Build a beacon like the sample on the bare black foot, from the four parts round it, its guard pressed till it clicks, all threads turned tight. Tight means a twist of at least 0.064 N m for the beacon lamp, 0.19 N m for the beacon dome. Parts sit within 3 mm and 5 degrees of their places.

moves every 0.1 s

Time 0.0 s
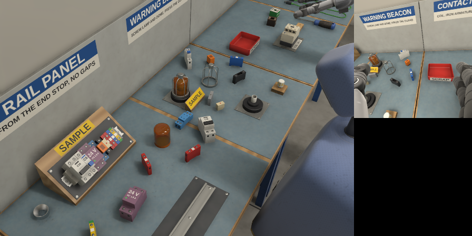C544 R616656551413541526538524589152t500408677i515590678m485590678e781655475

R499499499t500501500i500499500m500499500
R496499498t500509500i500491500m500491500
R490499497t500512500i500488500m500488500
R490499498t500511499i500489499m500489499
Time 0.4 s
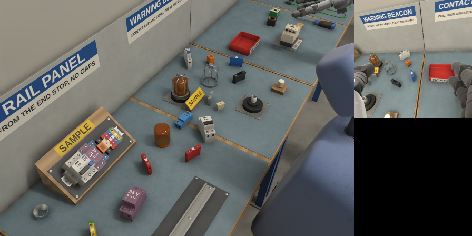C544 R614656551413541526538524589143t500417677i515581679m485581679e781655477

R494499499t500508499i500490499m500490499
Rt500507500i500489500m500489500
Rt500506500i500488500m500488500
Rt500506500i500488500m500488500
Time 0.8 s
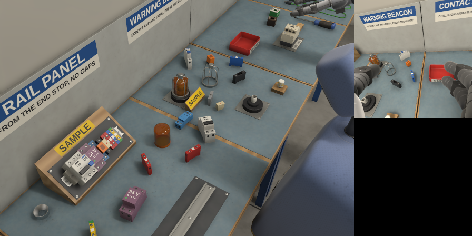C544 R613656551413541526538524589119t500427677i515568678m485568678e780655478

Rt500507500i500488500m500488500
Rt500508500i500488500m500488500
R498498498t500508500i500488500m500488500
Rt500509500i500488500m500488500
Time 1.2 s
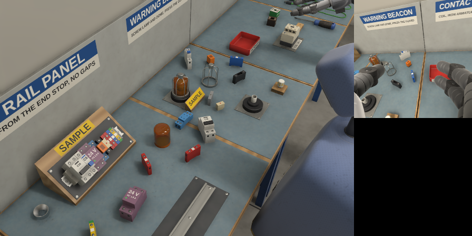C544 R613656551413541526538524589092t500437677i515551678m485551678e780655478

R499498498t500509500i500488500m500488500
Rt500510500i500488500m500488500
Rt500510500i500495500m500495500
Rt500510500i500495500m500495500
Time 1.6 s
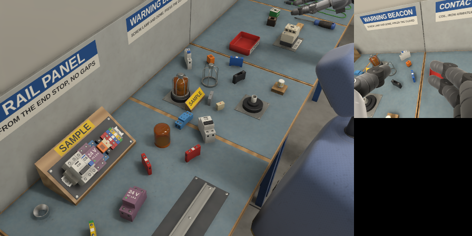C544 R613655551413541526538524589071t500447677i515540678m485540678e780655478

Rt500512500
Rt500501500i500499500m500499500 B499501500
Rt500509499i500491499m500491499 B495505501
Rt500504500i500499500m500499500 B490510503
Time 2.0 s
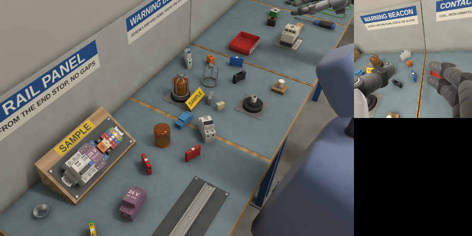C544 R613656550413541526538524589059t500455677i515537678m485537678e780655477

Rt500505500 B485515505
Rt500502500 B480520506
B475525507
B470530508
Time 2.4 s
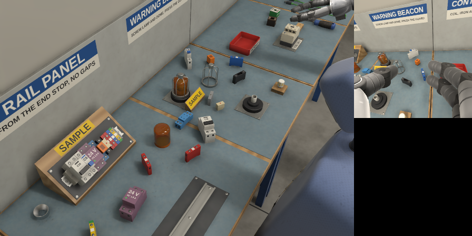C544 R608656535412541524536524590054t500461676i515537678m485537678e777654468

B465534509
B462538510
B459541511
B456543512
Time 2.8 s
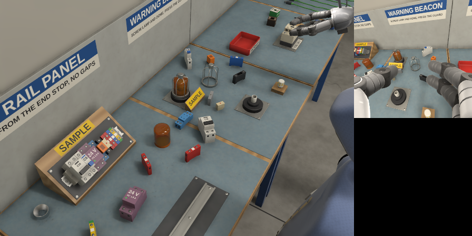C544 R601656511412542521533524591054t500461676i515537678m485537678e773655450

B453546513
B451547514
B450549514
B449550514
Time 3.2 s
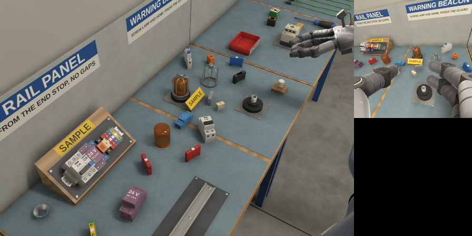C544 R594655480411541518530524592054t500461676i515537678m485537678e768655426

B449550514
B449550514
B450549513
B452547513
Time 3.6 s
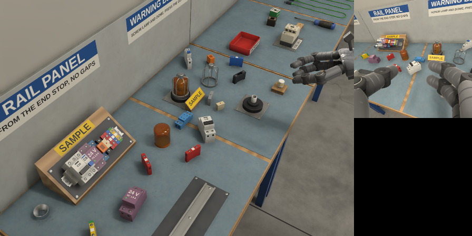C544 R588655448410541514526524594054t500461676i515537678m485537678e764655402

B454546513
B457543512
B460539511
B463536510
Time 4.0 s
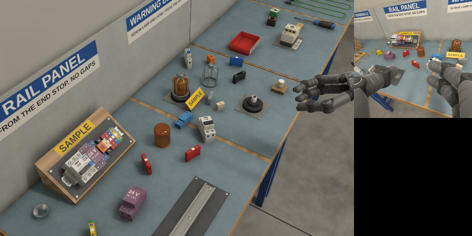C544 R584655421410541511522524594054t500461676i515537678m485537678e762655380

B466533509
B471529508
B476524507
R498500501 B481519505
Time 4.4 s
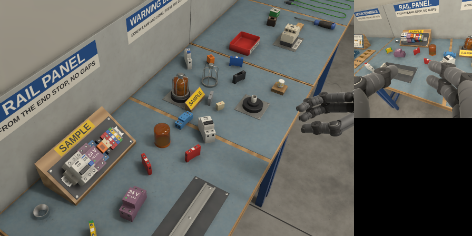C544 R582655404409541509520524595054t500461676i515537678m485537678e760655366

B486513504
B492508502
hold
hold
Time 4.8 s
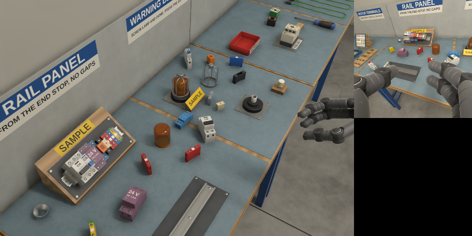C544 R582655399409541508520524595054t500461676i515537678m485537678e760655361

hold
hold
hold
hold
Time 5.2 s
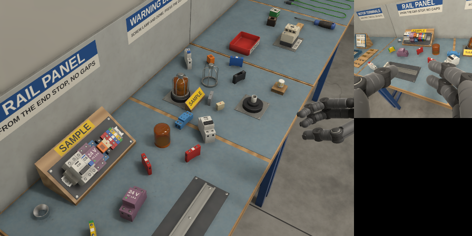C544 R581655399409541508520524595054t500461676i515537678m485537678e760655361

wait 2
R499499499
R498499499500500501500e501509503
R497499500e501511506
R497499500499500501500e500510506
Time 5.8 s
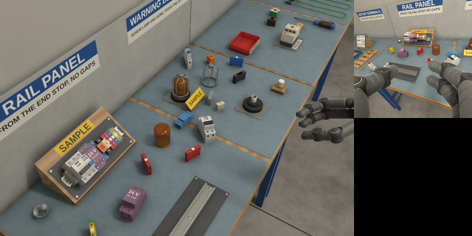C544 R581656399409541508519524595054t500461676i515537678m485537678e760657363

R497498499499499501500e500510506
R497499499499499501500e500512507
R496500500499500501500e500513508
R495500500499500502500e498514509
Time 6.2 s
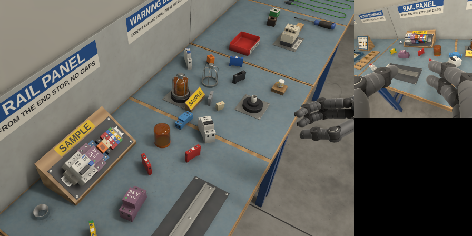C544 R580656400408539507518526595054t500461676i515537678m485537678e759661367

R495501501498500502500e497515510
R495501502498500501500e497514511
R494502502498500501500e496515512
R493504502497501501500e496515512
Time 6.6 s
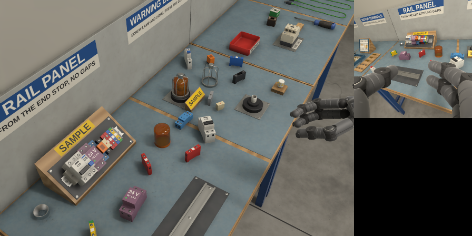C544 R578656401407537505517529594054t500461676i515537678m485537678e757667374

R493504502496501501500e494517514
R492504502496500501500e493516514
R491505502496500500500e492515515
R490505501496500500500e490515516
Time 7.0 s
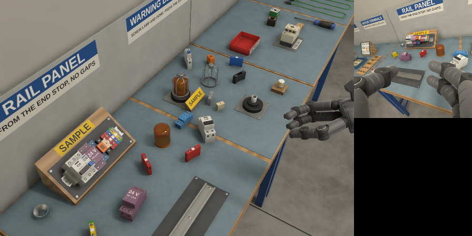C544 R574659402407536503517536592054t500461676i515537678m485537678e752674382

R489505501496500500500e490516517
R487505501496500500500e488515518
R486506500496500500500e486515518
R485506498496500499500e487514519
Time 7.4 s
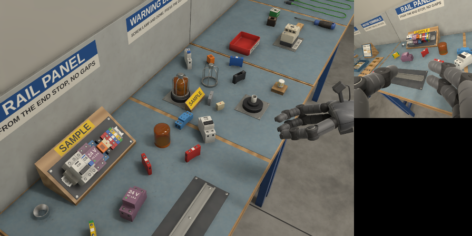C544 R569662403407536501517542589054t500461676i515537678m485537678e746681391

R484505497497499499500e484512519
R483506496497499499500e483511518
R482506496497499498500e482510520
R481505495497499498500e479508520
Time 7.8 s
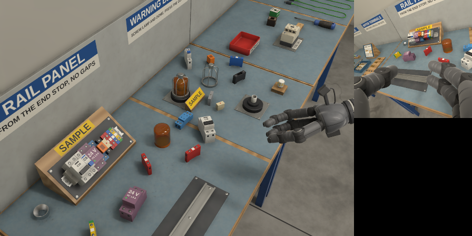C544 R561666402408538497516546587054t500461676i515537678m485537678e736687402

R479505493497499498500e478507520
R479505492497499498500
R479504491498499497500
R478503490498499497500
